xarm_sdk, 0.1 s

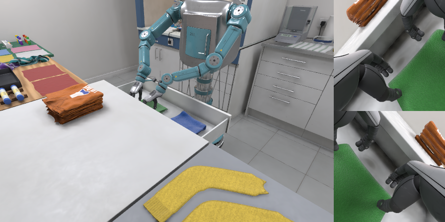R 577 -121 726, 9 2 -100, 97 21 9, 44, tips 15 17 124, 21 76 125, 4 77 125. L 579 20 727, 8 -2 -100, -97 21 -9, 44, tips 15 -17 124, 21 -76 125, 4 -76 125. Base. Camera 1190 823 1364, -58 -61 -54, -73 69 0
right.set_servo_cartesian([577.2, -121.1, 725.9, 174.9, -0.2, 102.0])
right.set_gripper_position(391)
right.move_thumb(14.9, 17.3, 124.2)
right.move_index(21.2, 76.3, 125.2)
right.move_middle(3.9, 76.7, 125.1)
left.set_servo_cartesian([578.8, 20.4, 727.3, -175.0, -0.2, -102.2])
left.set_gripper_position(389)
left.move_thumb(15.2, -17.4, 124.2)
left.move_index(21.0, -76.3, 125.3)
left.move_middle(4.1, -76.3, 125.1)
base.move(0.0, 0.0, 0.0)

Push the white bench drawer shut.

right.set_servo_cartesian([580.6, -121.6, 734.7, 170.6, -0.1, 102.1])
right.set_gripper_position(394)
right.move_thumb(15.0, 17.7, 123.9)
right.move_index(21.2, 76.7, 125.3)
right.move_middle(4.0, 76.0, 125.1)
left.set_servo_cartesian([582.1, 20.8, 735.0, -170.6, 0.0, -102.2])
left.set_gripper_position(392)
left.move_thumb(15.0, -17.5, 124.3)
left.move_index(21.0, -76.2, 125.3)
